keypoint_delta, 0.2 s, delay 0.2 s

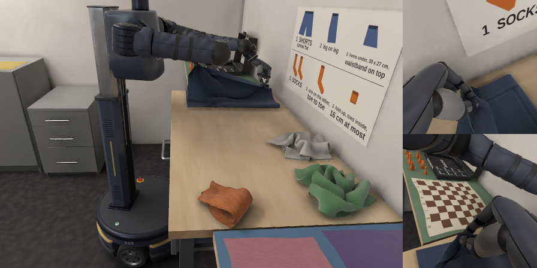R -11 302 1466, -7 93 36, 62 -25 75, 0, tips 16 36 124, 17 50 125, 7 45 63, -10 43 56, -22 42 51. L 351 381 1406, 3 93 -37, -100 0 -7, 0, tips 16 -41 124, 17 -56 125, 6 -45 62, -10 -43 56, -22 -42 51. Base. Camera 624, 2 45 89, 100 -4 0

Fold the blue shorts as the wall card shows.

R497554529500502493503503492t502528487i506471484m500500501r500500500l501499501 L499522515500500497500500497t503471486i504525488m500500500r500500500l500500500 B500500500
